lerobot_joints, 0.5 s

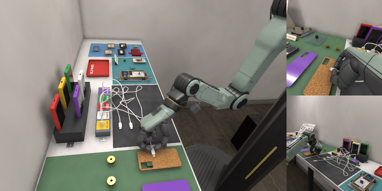R joints -62 5 115 10 -79 27, 254 507 17, -34 28 -90, 69 72 -4, 0, tips 23 48 129, 24 74 131, 8 54 76, -14 51 67. Torso joints 623. Base. Camera 107 832 532, 44 -66 -61, -79 -61 9
{"j1.pos": -62.4, "j2.pos": 4.7, "j3.pos": 115.1, "j4.pos": 10.5, "j5.pos": -78.6, "j6.pos": 27.1, "grip.pos": 0, "thumb_x.pos": 22.7, "thumb_y.pos": 47.5, "thumb_z.pos": 129.0, "index_x.pos": 24.1, "index_y.pos": 73.8, "index_z.pos": 130.6, "middle_x.pos": 8.2, "middle_y.pos": 54.1, "middle_z.pos": 75.9, "ring_x.pos": -13.6, "ring_y.pos": 51.4, "ring_z.pos": 67.0, "t1.pos": 622.8, "forward.pos": 0.0, "left.pos": 0.0, "turn_left.pos": 0.0}

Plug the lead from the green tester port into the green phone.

{"j1.pos": -60.1, "j2.pos": 3.9, "j3.pos": 114.4, "j4.pos": 13.8, "j5.pos": -77.2, "j6.pos": 25.4, "grip.pos": 0, "thumb_x.pos": 23.8, "thumb_y.pos": 52.6, "thumb_z.pos": 125.8, "index_x.pos": 25.1, "index_y.pos": 68.9, "index_z.pos": 128.7, "middle_x.pos": 8.1, "middle_y.pos": 54.1, "middle_z.pos": 76.4, "ring_x.pos": -13.6, "ring_y.pos": 51.4, "ring_z.pos": 66.9, "t1.pos": 622.8, "forward.pos": -0.2, "left.pos": 0.0, "turn_left.pos": 0.0}
